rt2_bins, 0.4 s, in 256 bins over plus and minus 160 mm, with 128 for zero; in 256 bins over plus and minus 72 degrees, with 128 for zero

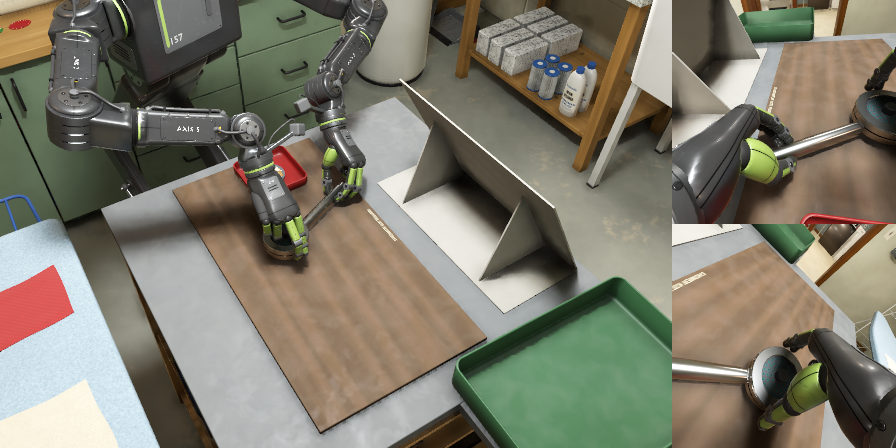R 576 -175 50, 0 -1 -100, 97 -23 0, 96, tips 15 -12 123, 24 105 124, 6 107 126, -10 40 64, -21 39 58. L 549 -8 28, 7 -50 -86, -99 -15 0, 17, tips 15 -32 124, 24 -63 125, 7 -64 125, -10 -43 56, -22 -42 51. Base. Camera 1243 -719 1001, -47 49 -73, 72 69 0

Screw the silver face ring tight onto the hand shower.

0 127 128 127 129 129 192 1 128 128 128 128 128 128 128 128 128 128 128 129 128 128 129 128 128 128 128 128 128 251 128 128 128 128 128 128 128 128 128 128 128 128 128 128 128 128 128 128
